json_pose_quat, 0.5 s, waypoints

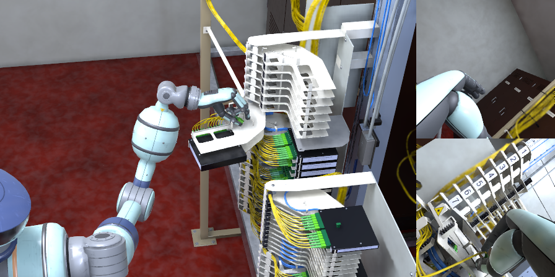R 453 -623 1110, -32 -61 -73, 9 -78 62, 3, tips 16 34 124, 16 60 125, 6 43 74, -10 40 66. L 513 114 1167, 21 -98 5, -96 -22 -20, 96, tips 15 12 123, 21 -106 124, 4 -106 125, -13 -107 122. Camera -992 -296 2306, 75 -12 -65, -15 -99 1
{"right": {"position": [0.453, -0.623, 1.110], "rotation": [0.329, 0.929, -0.012, -0.168], "gripper": 0.003, "thumb": [0.016, 0.034, 0.124], "index": [0.016, 0.060, 0.125], "middle": [0.006, 0.043, 0.074], "ring": [-0.010, 0.040, 0.066]}, "left": {"position": [0.513, 0.114, 1.167], "rotation": [0.396, 0.491, -0.484, 0.606], "gripper": 0.096, "thumb": [0.015, 0.012, 0.123], "index": [0.021, -0.106, 0.124], "middle": [0.004, -0.106, 0.125], "ring": [-0.013, -0.107, 0.122]}}

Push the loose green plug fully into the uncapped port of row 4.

{"right": {"position": [0.455, -0.620, 1.108], "rotation": [0.327, 0.930, -0.013, -0.168], "gripper": 0.011, "thumb": [0.018, 0.026, 0.126], "index": [0.016, 0.061, 0.125], "middle": [0.006, 0.044, 0.073], "ring": [-0.010, 0.041, 0.066]}, "left": {"position": [0.514, 0.112, 1.168], "rotation": [0.396, 0.492, -0.485, 0.606]}}
